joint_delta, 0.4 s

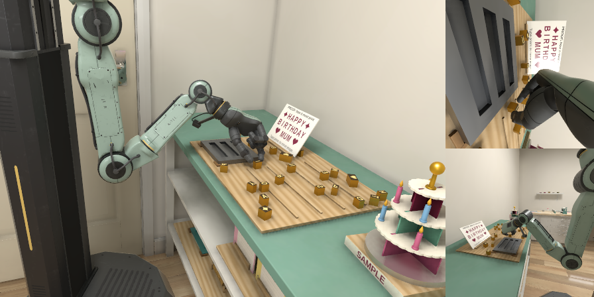R joints -22 -2 139 -24 -86 -45, 527 55 43, 43 -61 -67, 78 63 -7, 12, tips 20 34 148, 21 78 150, 8 52 89, -13 48 79. Torso joints 494. Base. Camera 465 -904 452, -4 93 -38, 100 7 6

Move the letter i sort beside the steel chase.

R444591481356376537492t500504500i500496500m500500499r500500499 B500500500
